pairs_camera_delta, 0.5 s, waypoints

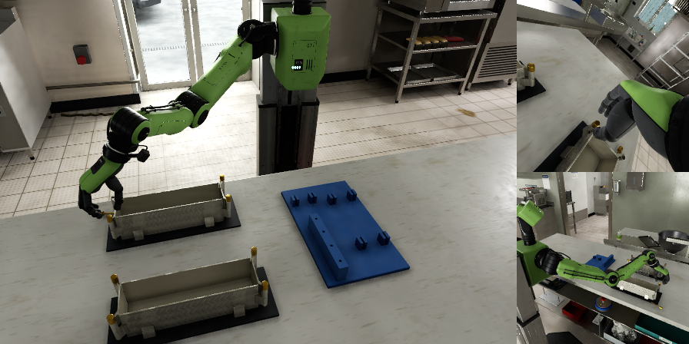R -371 92 858, 1 81 59, -85 32 -42, 29, tips 15 25 124, 21 68 125, 4 69 125, -13 69 122. Base. Camera 712, 0 -80 -60

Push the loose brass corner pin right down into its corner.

position x=-5 y=-62 z=+7 rotation rx=+0.3 ry=+6.8 rz=+5.3 grip=-1 thumb thumb_x=+0 thumb_y=+0 thumb_z=+0 index index_x=+0 index_y=+0 index_z=+0 middle middle_x=+0 middle_y=+0 middle_z=+0 ring ring_x=+0 ring_y=+0 ring_z=+0 | base forward=+0 left=+0 turn_left=+0.0
